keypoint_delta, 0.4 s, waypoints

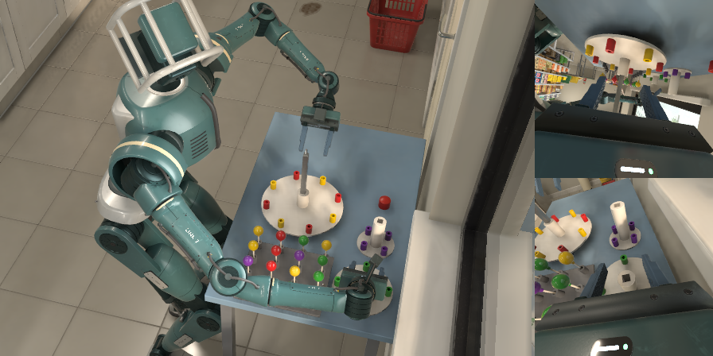R 283 1492 1113, 24 50 83, 96 -1 -27, 61. L 161 1461 1520, -22 50 -84, 97 0 -26, 61. Base. Camera 1577, 1 72 69, 100 -2 0

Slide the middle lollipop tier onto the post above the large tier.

R501544503508500495484501504 L500500500 B500500500
